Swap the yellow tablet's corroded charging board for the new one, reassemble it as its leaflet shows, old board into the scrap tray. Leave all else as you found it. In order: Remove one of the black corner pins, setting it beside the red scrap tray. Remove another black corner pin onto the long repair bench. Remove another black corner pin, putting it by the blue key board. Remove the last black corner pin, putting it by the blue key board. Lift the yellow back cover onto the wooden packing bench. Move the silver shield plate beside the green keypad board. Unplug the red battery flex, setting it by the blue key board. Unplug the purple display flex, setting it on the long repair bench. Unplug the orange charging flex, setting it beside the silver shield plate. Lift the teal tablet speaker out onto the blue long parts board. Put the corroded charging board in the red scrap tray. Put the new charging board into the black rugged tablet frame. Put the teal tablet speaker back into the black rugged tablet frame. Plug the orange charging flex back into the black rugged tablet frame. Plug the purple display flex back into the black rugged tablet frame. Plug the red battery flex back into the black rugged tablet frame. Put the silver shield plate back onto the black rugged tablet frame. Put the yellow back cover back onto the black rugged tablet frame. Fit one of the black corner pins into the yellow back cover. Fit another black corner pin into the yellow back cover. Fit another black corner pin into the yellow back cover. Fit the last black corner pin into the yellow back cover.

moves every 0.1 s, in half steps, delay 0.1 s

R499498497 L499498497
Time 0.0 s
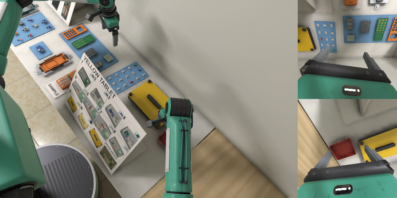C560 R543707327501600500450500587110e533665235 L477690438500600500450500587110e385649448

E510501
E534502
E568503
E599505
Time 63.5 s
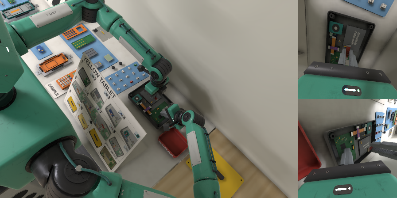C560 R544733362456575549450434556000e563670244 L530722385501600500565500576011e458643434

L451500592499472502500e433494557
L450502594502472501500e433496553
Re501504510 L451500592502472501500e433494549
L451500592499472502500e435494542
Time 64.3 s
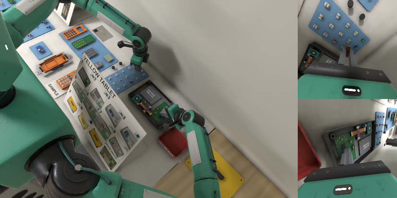C560 R544733362456575549450434556000e564669244 L510722423500600500531500595011e427642454

L452500590500472500500e440492522
L453500589500472500500
L459510580500476500500
L470524561502480501500
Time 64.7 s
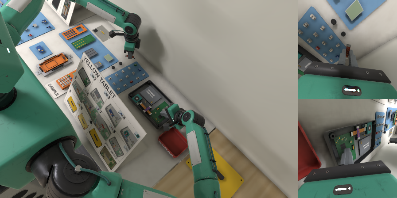C560 R544733362457575549450434556000e564670244 L499724443500600500509500600011e413641459

L483542536
L493552515
L498550503500500500500
R499524497 L500536500e511514497
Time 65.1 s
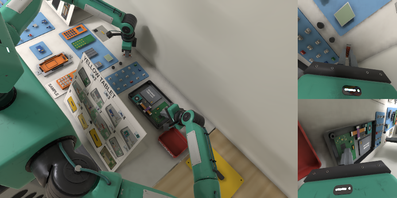C560 R544733362456575549450434556000e564670244 L498733447500600500506500600011e412647459

L499524497
L501514498
hold
hold
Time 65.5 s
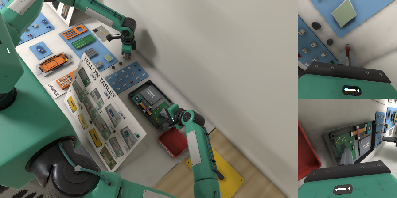C560 R544733362456575549450434556000e564670244 L498736447500600500506500600011e413647459

L500500500
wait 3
L502500501500500500510
L500500500500500500509
L501500498
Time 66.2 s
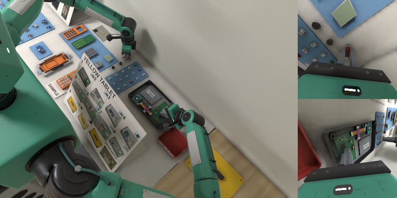C560 R544733362456575549450434556000e564670244 L498736447500600500506500600021e413647459

hold
L500494500
L500480500
L504462493500498500500
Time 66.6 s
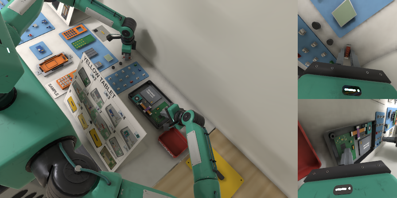C560 R544733362456575549450434556000e564670244 L498735447500600500506500600020e412647459

L511442478500496500500
L518440459500490500503
L528458430499480502500e539478489
L538482411499472502500e557486483
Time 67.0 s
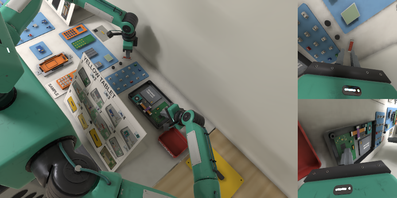C560 R544733362457575549450434556000e564670244 L501724440501600500500500600023e416641458

L541494401500470500500e565492478
L541498401500470500500e567498475
L540500403500472500500e569506471
L540498403500472500500e568504469
